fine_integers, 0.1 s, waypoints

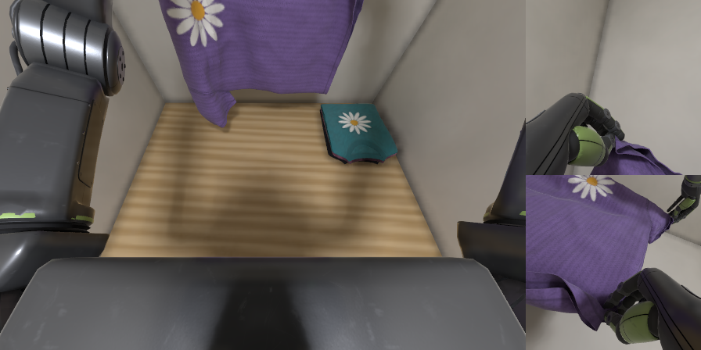R 722 -227 662, 94 -1 -34, 2 100 4, 0, tips 17 47 121, 23 60 126, 3 54 124, -12 51 122, -27 53 109. L 723 213 784, 97 0 -25, -19 -68 -71, 0, tips 11 -56 117, 23 -54 124, 2 -61 127, -12 -52 122, -28 -53 109. Base. Head 0 60. Camera 93 -1 644, 50 0 -87, 0 -100 0
72157,-22690,66159,469,19172,216,0,1699,4748,12126,2266,6035,12628,343,5367,12358,-1213,5117,12171,-2720,5340,10931,72284,21262,78388,-19786,8661,-15365,0,1112,-5595,11725,2259,-5353,12441,195,-6140,12681,-1250,-5206,12167,-2804,-5322,10919,0,0,0,-7,10457

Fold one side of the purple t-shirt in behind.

72162,-22703,66225,492,19229,198,0,2109,8061,9880,1950,3296,11343,469,4670,11964,-1215,5129,12178,-2715,5336,10932,72184,21276,78417,-19926,8695,-15235,0,2031,-7826,10178,1916,-3395,11368,465,-4439,11924,-1223,-5234,12199,-2800,-5317,10920,4,7,6,-31,10453
